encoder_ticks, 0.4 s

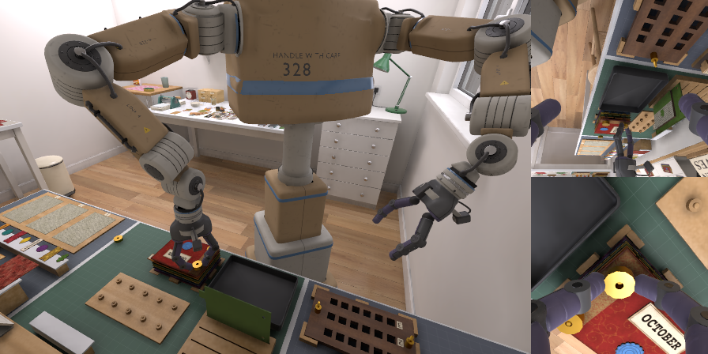R joints 71 55 -123 107 -44 -23 -140, 255 -370 67, 1 0 -100, 9 -100 0, 19, tips 0 -18 145, 0 18 146. L joints 88 9 -127 67 -27 36 -38, 413 35 195, -21 -53 -82, 93 -37 0, 95, tips 0 56 146, 0 -55 147. Torso joints 671. Base. Camera 735 -343 560, -84 26 -48, 29 96 1
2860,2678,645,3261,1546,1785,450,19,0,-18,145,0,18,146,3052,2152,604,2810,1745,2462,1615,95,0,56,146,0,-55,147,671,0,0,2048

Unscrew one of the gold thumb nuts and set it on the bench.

2883,2675,615,3268,1557,1793,206,5,0,-9,142,0,4,141,3052,2152,605,2809,1745,2463,1615,95,0,56,146,0,-56,147,671,0,0,2048
